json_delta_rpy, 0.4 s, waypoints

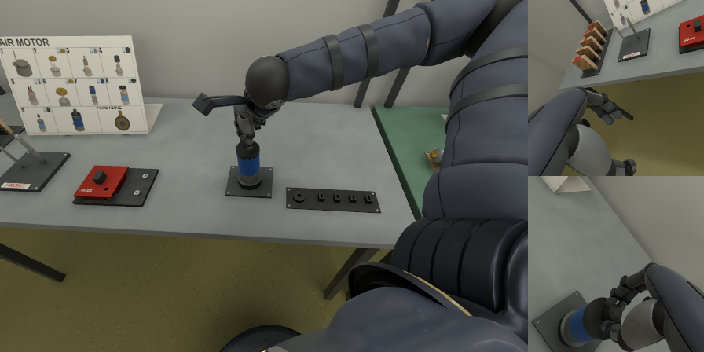R 499 -225 160, 0 0 -100, 98 -21 0, 16, tips 15 30 124, 23 61 125, 6 61 125, -10 40 63, -21 39 57. L 435 431 222, 0 -1 -100, -100 0 0, 56, tips 15 -11 124, 24 -82 126, 7 -82 125, -10 -41 66, -21 -39 59. Base. Head -31 50. Camera 116 -40 530, 55 -33 -76, -52 -86 0

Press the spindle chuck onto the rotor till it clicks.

{"right": {"position": {"x": 0.0, "y": 0.0, "z": 3.9}, "grip": 0.01, "thumb": {"thumb_x": 0.0, "thumb_y": 7.0, "thumb_z": -2.0}, "index": {"index_x": -0.5, "index_y": -3.1, "index_z": -0.6}, "middle": {"middle_x": 0.0, "middle_y": -4.1, "middle_z": -1.1}, "ring": {"ring_x": 0.0, "ring_y": 0.1, "ring_z": -4.9}, "little": {"little_x": 0.1, "little_y": 1.0, "little_z": -3.7}}, "left": {"position": {"x": -0.1, "y": 0.0, "z": 0.0}, "thumb": {"thumb_x": 0.0, "thumb_y": -0.1, "thumb_z": 0.0}, "index": {"index_x": 0.0, "index_y": -0.2, "index_z": 0.0}, "middle": {"middle_x": 0.0, "middle_y": -0.1, "middle_z": 0.0}, "ring": {"ring_x": 0.0, "ring_y": 0.1, "ring_z": -0.5}, "little": {"little_x": 0.0, "little_y": -0.1, "little_z": -0.4}}, "base": {"forward": 0.0, "left": 0.1, "turn_left": 0.0}}
